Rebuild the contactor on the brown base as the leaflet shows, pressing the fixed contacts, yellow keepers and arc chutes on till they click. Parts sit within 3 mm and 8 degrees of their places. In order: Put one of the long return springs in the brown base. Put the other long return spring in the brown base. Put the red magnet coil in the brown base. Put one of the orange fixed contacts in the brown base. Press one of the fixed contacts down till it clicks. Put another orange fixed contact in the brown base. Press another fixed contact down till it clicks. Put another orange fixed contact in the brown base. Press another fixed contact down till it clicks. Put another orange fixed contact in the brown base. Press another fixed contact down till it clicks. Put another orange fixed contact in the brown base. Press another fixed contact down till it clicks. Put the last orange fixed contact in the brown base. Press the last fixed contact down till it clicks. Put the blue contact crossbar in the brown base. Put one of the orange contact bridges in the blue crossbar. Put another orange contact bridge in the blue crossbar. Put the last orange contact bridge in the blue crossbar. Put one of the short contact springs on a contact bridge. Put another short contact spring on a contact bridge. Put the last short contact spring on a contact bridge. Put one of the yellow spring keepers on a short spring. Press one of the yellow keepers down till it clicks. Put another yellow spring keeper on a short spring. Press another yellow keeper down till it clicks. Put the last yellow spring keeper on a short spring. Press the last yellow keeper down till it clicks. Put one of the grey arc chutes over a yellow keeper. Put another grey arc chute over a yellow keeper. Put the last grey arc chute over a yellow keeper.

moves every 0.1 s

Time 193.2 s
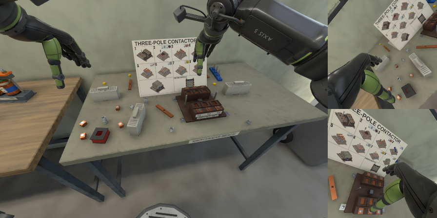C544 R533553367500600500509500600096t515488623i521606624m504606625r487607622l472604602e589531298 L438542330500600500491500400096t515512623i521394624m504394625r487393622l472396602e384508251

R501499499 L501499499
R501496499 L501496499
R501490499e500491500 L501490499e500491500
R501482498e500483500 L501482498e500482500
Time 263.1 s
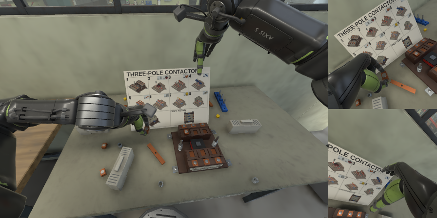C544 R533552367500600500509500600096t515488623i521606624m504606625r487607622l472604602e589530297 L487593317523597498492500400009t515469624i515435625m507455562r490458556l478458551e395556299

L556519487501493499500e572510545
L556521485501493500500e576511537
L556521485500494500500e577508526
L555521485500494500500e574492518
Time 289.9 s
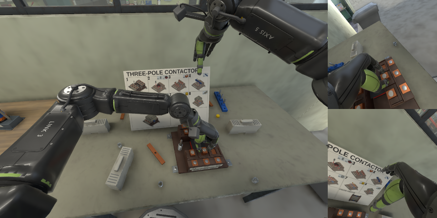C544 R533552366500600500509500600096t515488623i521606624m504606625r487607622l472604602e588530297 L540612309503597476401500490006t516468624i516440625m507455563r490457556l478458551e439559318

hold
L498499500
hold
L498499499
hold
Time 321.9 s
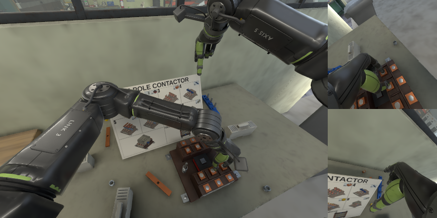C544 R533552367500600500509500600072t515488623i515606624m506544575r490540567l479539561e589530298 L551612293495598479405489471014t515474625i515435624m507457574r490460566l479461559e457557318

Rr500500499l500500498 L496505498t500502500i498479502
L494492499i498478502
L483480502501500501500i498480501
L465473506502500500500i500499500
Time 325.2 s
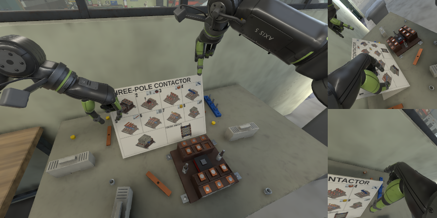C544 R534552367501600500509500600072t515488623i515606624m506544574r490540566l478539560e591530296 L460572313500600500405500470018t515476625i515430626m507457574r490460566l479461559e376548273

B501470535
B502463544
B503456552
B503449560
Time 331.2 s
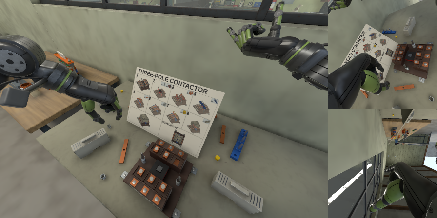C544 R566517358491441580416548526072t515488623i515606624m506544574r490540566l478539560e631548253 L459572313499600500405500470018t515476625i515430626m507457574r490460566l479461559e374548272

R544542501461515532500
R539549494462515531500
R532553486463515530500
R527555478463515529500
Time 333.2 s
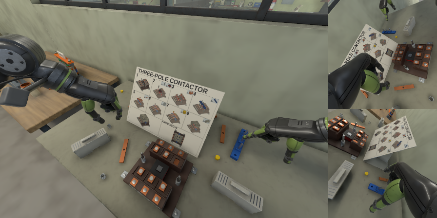C544 R581590300499600500428499569072t515488623i515606624m506544574r490540566l478539560e634557220 L459571313499600500405500470018t515476625i515430626m507457574r490460566l479461559e374548273

hold
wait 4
R500498500
hold
hold
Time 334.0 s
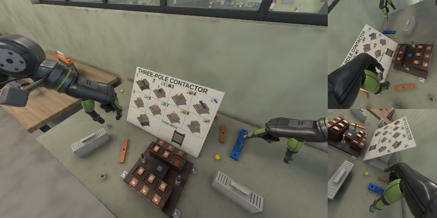C544 R581590300499600500427499569072t515488623i515606624m506544574r490540566l478539560e634557219 L459571313499600500405500470018t515476625i515430626m507457574r490460566l479461559e374548273

R499500501t500501500i500499500
R498504510502496499500t500512502i500489502
R497509522504492497500t500513501i500487501
R496514534506489496500t500514501i500485501
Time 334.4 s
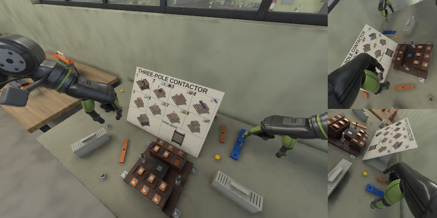C544 R581592305501600503423499564057t515498625i515595625m506544574r490540566l478539560e635555224 L459571313499600500405500470018t515476625i515430626m507457574r490460566l479461559e374548273

R495517543508486496500t500511500i500488500
R494519546509485495500t500511500i500488500e497481543
R494519546509485495500t500512500i500489500e494482545
R495517546510484496500t500510500i500494500e491487545
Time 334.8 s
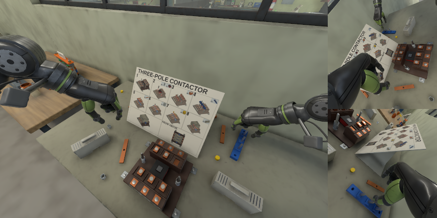C544 R578601325506599516411498545034t515512625i515579625m506544574r490540566l478539560e634547243 L459572313499600500405500470018t515476625i515430626m507457574r490460566l479461559e374548272

R495517545510484496500t500508500i500495500
R496515546511485497500t500500499i500496499l500500499
R496515547510485498500t500511498i501484497m500500498r500501498l501501498
R496514546510485498500t500504499i500496499m500499500r500500499l501500499
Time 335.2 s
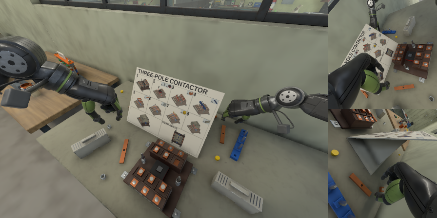C544 R576609346505595531403498523022t515520624i516570624m506544574r490540566l479539559e628548262 L459572313499600500405500470018t515476625i515430626m507457574r490460566l479461559e374548272

R496514546511485498500t501515498i501488498m500500498r500500498l500501498
R496513544510485498500t500496501i499507502m500500501r500500501l500500501e478517538
R496512539509487499500e477515534
R497510528507491499500
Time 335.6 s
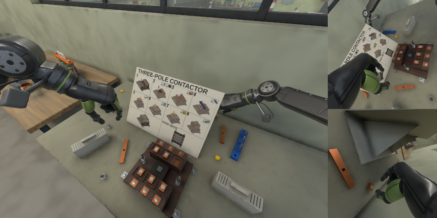C544 R574615366498590544400498500019t515523624i515570625m507544574r490540566l479539559e619554278 L459572313499600500405500470018t515476625i515430626m507457574r490460566l479461559e374548272

R499508516505495499500
R500504506
R500500500501499500500
hold
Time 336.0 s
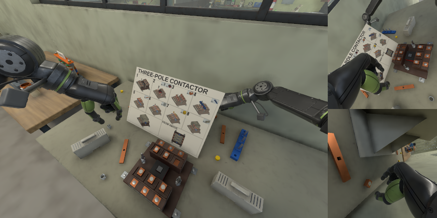C544 R574617371497588547400499495023t515520624i515573626m507544574r490540566l479539560e616557281 L459572313499600500405500470018t515476625i515430626m507457574r490460566l479461559e374548272

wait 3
R501499499
hold
hold
R500498499
hold
hold
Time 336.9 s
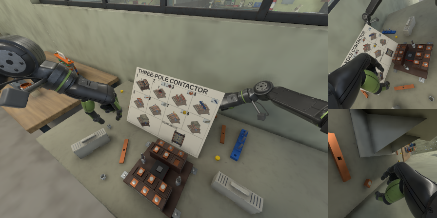C544 R574617371497588548400499495023t515520624i515573626m507544574r490540566l479539560e616557281 L459572313499600500405500470018t515476625i515430626m507457574r490460566l479461559e374548272

R499508498500495500500t500502500i500498500
R499517498500491500500
R499522498500493499500i500499500
R499520499500496499500
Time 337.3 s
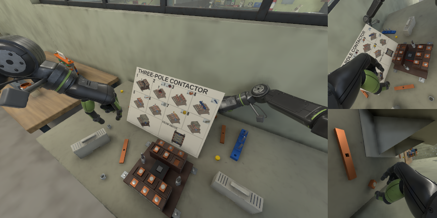C544 R574624371493588547401499486021t515522624i515571626m507544574r490540566l479539560e614562283 L459572313499600500405500470018t515476625i515430626m507457574r490460566l479461559e374548272

R499515499
R500510498
R501504498
R500500499
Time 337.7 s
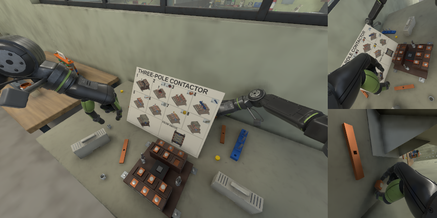C544 R573629370492588547401500485020t515522624i515572626m507544574r490540566l479539560e612565284 L459572313499600500405500470018t515476625i515430626m507457574r490460566l479461559e374548272

hold
hold
R500499499500499500500t500505500i500494500
R500500500500498500500
Rt500505500i500494500
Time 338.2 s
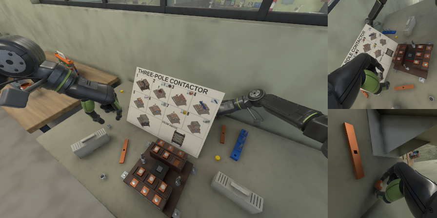C544 R574629371492588547401500483015t515526624i515567626m507544574r490540566l479539560e612565285 L459572313499600500405500470018t515476625i515430626m507457574r490460566l479461559e374548272

R499499499t500504500i501493500
Rt500504500i501493500
Rt500501500i500497499
Rt500506498i500493497m500500499r500500499l500500499
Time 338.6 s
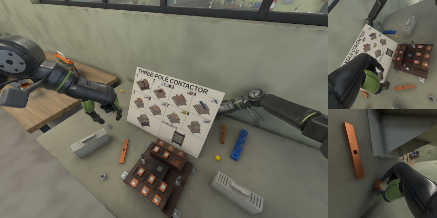C544 R573629371492588547401500483011t515527625i516564626m507544574r490540566l479539560e612565285 L459572313499600500405500470018t515476625i515430626m507457574r490460566l479461559e374548272

Rt500511497i501489496m500500497r500500497l500500497
Rt501514496i502487496
Rm500500497r500500497l501500497
Rm500500497r500500497
Rm500500497l501501498
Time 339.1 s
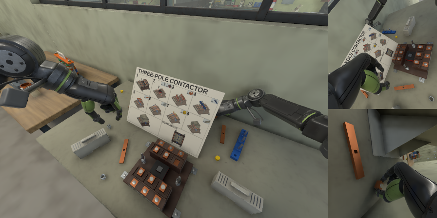C544 R573629371492588547401500483010t515529624i515562625m507544570r491540562l479539556e612565285 L459572313499600500405500470018t515476625i515430626m507457574r490460566l479461559e374548272

R500497497500499500500m500500497r500500497l500501498
R499488490500498500500e506491497
R499479481500496500500m500500497r499500497l500500498e513485489
R498475464500492500500e522484476
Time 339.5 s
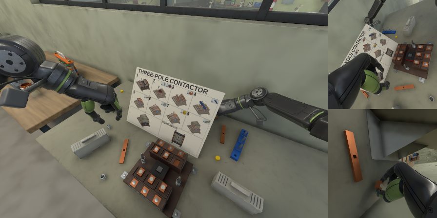C544 R573625367490588546402500480010t515529624i515562625m507544567r490540559l479540553e615562282 L459572313500600500405500470018t515476625i515430626m507457574r490460566l479461559e374548271

R496474450500489501500m500500497r500501498l500501498e526485469
R496474445500488501500e525486465
R495473445500488500500m500501498l500501499
R493474445499487500500r499501499l500501499
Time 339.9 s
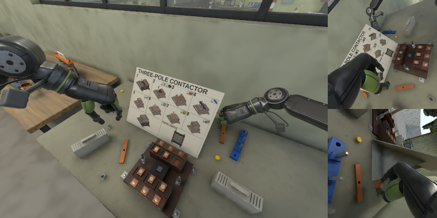C544 R571614344482588545407500463010t515529624i515562625m507544564r490541557l478541552e626555266 L459572313499600500405500470018t515476625i515430626m507457574r490460566l479461559e374548272

R490475446499486500500
R482479447499485500500
R474483450499485500500r500502499e506494483 Le500500500
R464488456499485500500e502495495
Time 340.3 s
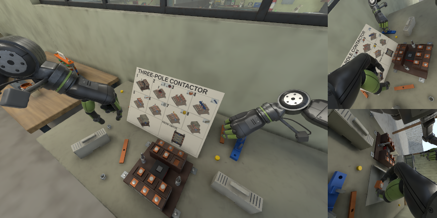C544 R563604321474588540417500444010t515529624i515562625m507545563r490542556l478542551e631553255 L459572313499600500405500470018t515476625i515430626m507457574r490460566l479461559e374548272

R456493462499485500500e497496508 Le501502502
R449499470499485501500e492497522
R445504477500486501500e486498533
R444507482500487500500
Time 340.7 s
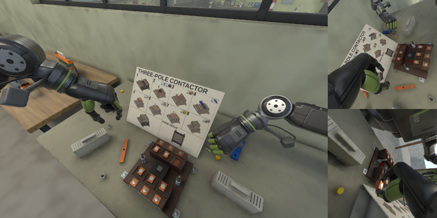C544 R541603307466588533432500427010t515529624i515562625m507545563r490543555l478542551e628551263 L459571313499600500405500470018t515476625i515430626m507457574r490460566l479461559e375548273

R444507484500488500500
R447507485500489501500
R453508486500490501500e470502539
R468510490500493501500e475503528
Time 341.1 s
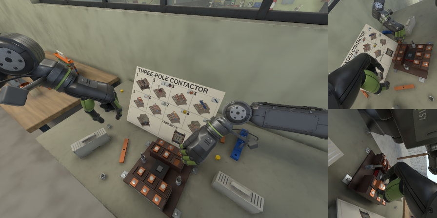C544 R518607300461588526445500416010t515529624i515562625m507545563r490543555l478542551e616551282 L459571313499600500405500470018t515476625i515430626m507457574r490460566l479461559e375548272

R484512495500496501500
R495508497
hold
R501499499
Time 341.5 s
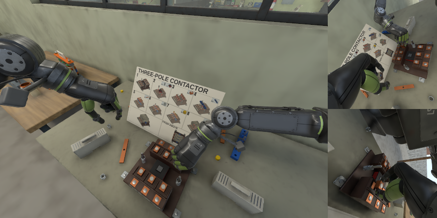C544 R513611299459588524448500414010t515529624i515562625m507545563r490543555l478542551e612553286 L459571313500600500405500470018t515476625i515430626m507457574r490460566l479461559e375548272

hold
R500500500501500500500
R501502499507499501500
R502504498512498502500
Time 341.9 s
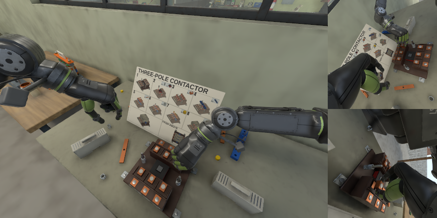C544 R513612299459587528449503414010t515529624i515562625m507545563r490543555l478542551e613553285 L459571313500600500405500470018t515476625i515430626m507457574r490460566l479461559e375548272

R502504498511498502500
R501503497507499502500
R501501497
R502500497501500501500
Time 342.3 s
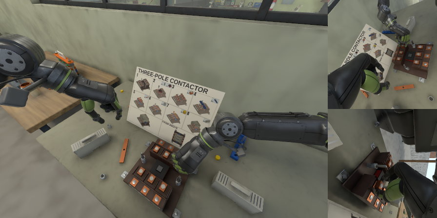C544 R513613299456582537450512414010t515529624i515562625m507545563r490543555l478542551e614554284 L459571313500600500405500470018t515476625i515430626m507457574r490460566l479461559e375548272

R502500497
R502500496500500500500
R501500498496500498500
R500500500492500496500
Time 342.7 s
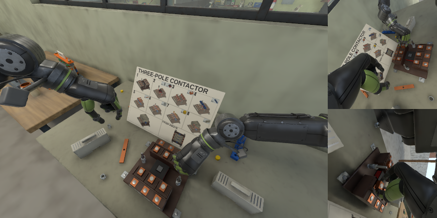C544 R514613298456583535450510414010t515529624i515562625m507545563r490543555l478542551e615554283 L459571313500600500405500470018t515476625i515430626m507457574r490460566l479461559e375548272

R499501501491500496500e490498511
R499501501492500497500
R501500501496500498500
Rt503513496
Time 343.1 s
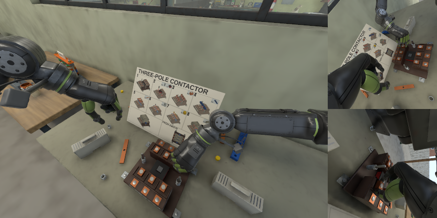C544 R513615298460588526450503413010t514529624i515563625m507545563r490543555l478542551e611554286 L459572313500600500405500470018t515476625i515430626m507457574r490460566l479461559e375548272

R501499499500500500500
hold
Rt502510498i501490498
R501500499t500503499i500497499
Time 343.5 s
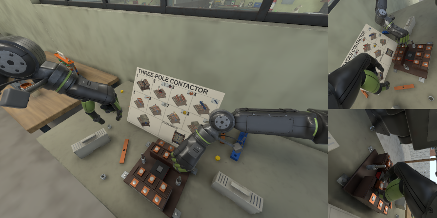C544 R513615299460588526450503413010t515529624i515563626m507545563r490543555l478542551e611554287 L459572313500600500405500470018t515476625i515430626m507457574r490460566l479461559e375548272

Rt500499500i500501500
Rt500496500i500503499
hold
Ri500502500
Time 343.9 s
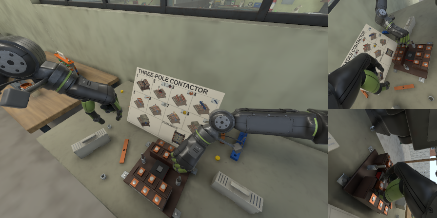C544 R513615299460588526450503413012t514528623i515566625m507545563r490543555l478542551e611554287 L459572313500600500405500470018t515476625i515430626m507457574r490460566l479461559e375548272

Rt501496500
Rt501496501
R501498499t501495501
R501491499
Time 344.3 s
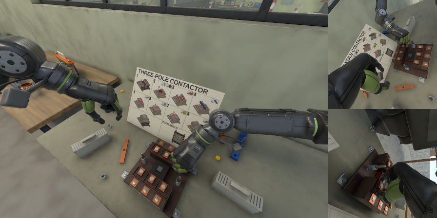C544 R513615299460588526450503413014t514527623i515567626m507545563r490543555l478542551e611554287 L459572313500600500405500470018t515476625i515430626m507457574r490460566l479461559e375548272

R501485502499500497500t501495501
R501486510496503482500t500499501i500501500m500499502r500499502l500499501e477470519
R501490517494505469500t500502500m500499506r500498504l500498504e454460532
R500495512495504477500r500497505l501497504e464473522
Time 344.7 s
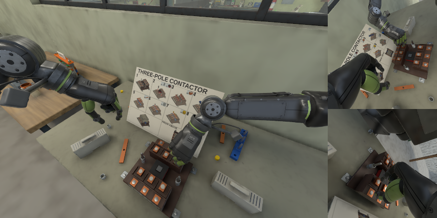C544 R514610303485596522449511415017t515524625i515568626m507544566r490542558l478541552e601543294 L459572313499600500405499470018t515476625i515430626m507457574r490460566l479461559e374548272

R500500503498501492500m499501505r500499506l501499505e488493507
R502505498m499501504
R502508498m500500502r500501503l500500503
R502510499m500500502r500500502
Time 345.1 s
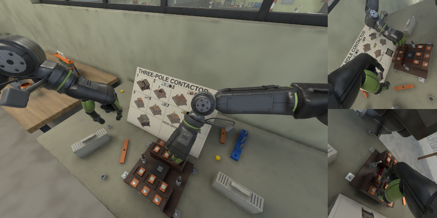C544 R515611304491598520449513415016t515525624i515567625m506544571r490541563l478539557e598542296 L459572313500600500405500470018t515476625i515430626m507457574r490460566l479461559e375548273

R502512500m500500502l500500502
Rr500499501
Ri500504501m500500501r500499501
Rm500499501
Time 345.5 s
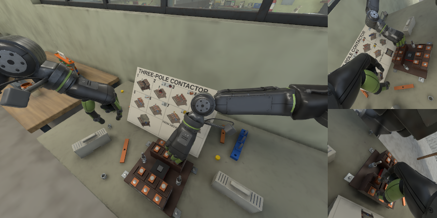C544 R515611304491598520449512415014t515525624i515565624m506544573r490540565l478539559e598543297 L459572313500600500405500470018t515476625i515430626m507457574r490460566l479461559e375548273

R504510501i500505502
R504508501t500496500i500510502
R506498501501501498500i500511502
R510488501501504498500i501512502
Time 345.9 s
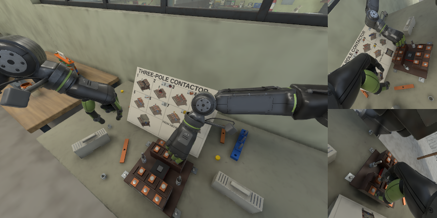C544 R516611304492598520448513415020t515522624i515571625m506543574r490540566l478539559e599543296 L459572313500600500405500470018t515476625i515430626m507457574r490460566l479461559e375548273

R523487500499513500500i501508501e523490482
R538492501497522500500i500498500e537493470
R545496501496527500500i499495499m500500501e541499463
R546499502496527500500e537503461
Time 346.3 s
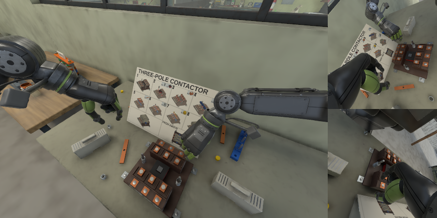C544 R530607305498598517426510434023t515521624i515575626m506543574r490540566l478539559e613540284 L459572313500600500405500470018t515476625i515430626m507457574r490460566l479461559e375548272

R544500504496526500500e532504461
R544500505496527500500i500499500e528505460
R543499508496527500500
R542500510496526501500
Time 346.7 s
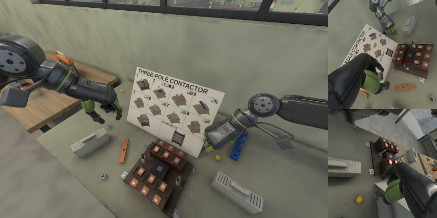C544 R549607307503599511405506469022t515521624i515573625m506543574r490540566l478539559e626543266 L459572313500600500405500470018t515476625i515430626m507457574r490460566l479461559e375548272

R542501513496526501500
R542501515496527501500
R541501518496527502500
R540502520497527502500e506505481
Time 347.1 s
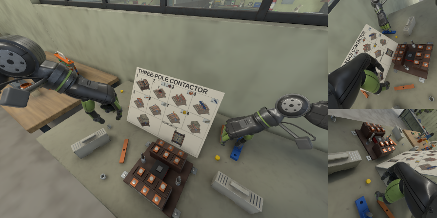C544 R568608314502600503400502509022t515521624i515573625m506543574r490540566l478539559e631547253 L459572313500600500405500470018t515476625i515430626m507457574r490460566l479461559e374548272

R539502521497527502500e504501485
R538502522497526503500
R536502521498524503500
R533502519498522502500
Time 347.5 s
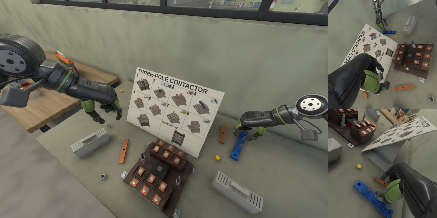C544 R585609324498600498412499547022t515521624i515573625m506543574r490540566l478539559e633548247 L459572313499600500405500470018t515476625i515430626m507457574r490460566l479461559e374548272

R524503514498516501500
R513504508499510500500
R505503503
hold
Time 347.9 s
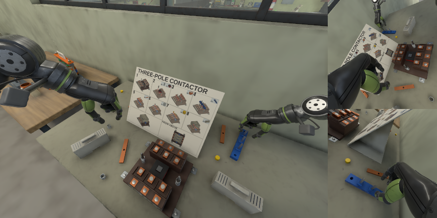C544 R592611329496600496422499562022t515521624i515573625m506543574r490540566l478539559e633549247 L459571313499600500405500470018t515476625i515430626m507457574r490460566l479461559e374548272

hold
R500498499500500500500
hold
R499501499
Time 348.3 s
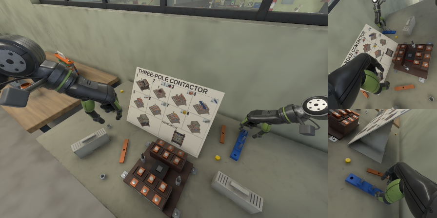C544 R592611329496600496422499562022t515521624i515573625m506543574r490540566l478539559e633549247 L459571313499600500405500470018t515476625i515430626m507457574r490460566l479461559e374548272

R499511498t500504499i500495499m500500499
R499522498t500502500i500498500m500501500
R499526498t500504500i500496500m500500499
R499525498500501499500t500498500i500501500m500500501
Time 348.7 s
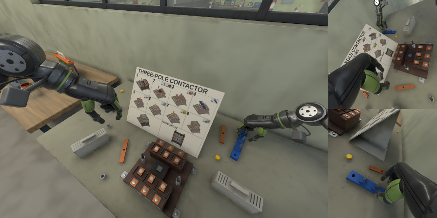C544 R592619328496600496422499562018t515524624i515570625m506544574r490540566l478539559e633551248 L459571313499600500405500470018t515476625i515430626m507457574r490460566l479461559e374548272

R500519499t500504499i500495499m500500499
R500513499t500499500i500501500m500500501
Rt500499501
R499500499m500500501e499497502
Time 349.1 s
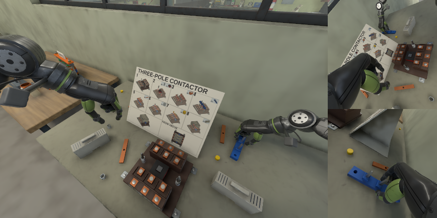C544 R592626328497600496422500563017t515524624i515570625m507543574r490540566l478539559e633552249 L459571313499600500405500470018t515476625i515430626m507457574r490460566l479461559e374548272

R499499499
hold
Rt500506500i500496500
hold
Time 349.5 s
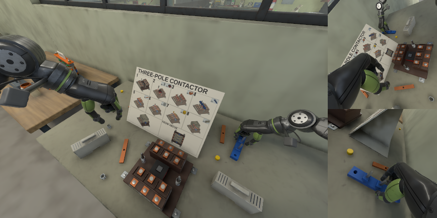C544 R592626328497600496422500563017t515524625i515569625m507543575r490540566l478539559e632551250 L459572313499600500405500470018t515476625i515430626m507457574r490460566l479461559e374548272

Rt500506500i500496500
Rt500505500i500496500
Rt500504500i500496500
Rt500505500i500496500
